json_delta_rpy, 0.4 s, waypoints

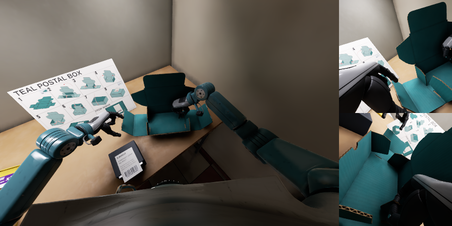R 499 -103 881, 5 -7 -100, 39 92 -4, 0, tips 18 36 105, 20 50 106, 7 45 62. L 406 198 957, 17 -42 -89, -98 1 -19, 49, tips 14 -2 125, 21 -88 127, 6 -44 74. Base. Head -6 54. Camera 119 -7 1415, 59 -6 -81, -10 -99 0

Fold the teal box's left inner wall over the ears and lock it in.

{"right": {"position": {"x": -2.6, "y": -1.3, "z": -13.0}, "rotation": {"roll": -0.2, "pitch": 0.8, "yaw": 0.1}, "thumb": {"thumb_x": 2.5, "thumb_y": 20.8, "thumb_z": -12.6}, "index": {"index_x": 4.3, "index_y": -18.4, "index_z": -14.4}, "middle": {"middle_x": 0.0, "middle_y": -0.2, "middle_z": 0.5}}, "left": {"position": {"x": 11.6, "y": 41.0, "z": -40.5}, "rotation": {"roll": -7.1, "pitch": 10.5, "yaw": -11.3}, "thumb": {"thumb_x": 0.0, "thumb_y": 0.1, "thumb_z": 0.0}, "index": {"index_x": -0.3, "index_y": -0.3, "index_z": 0.2}, "middle": {"middle_x": 0.0, "middle_y": 0.0, "middle_z": -0.1}}}
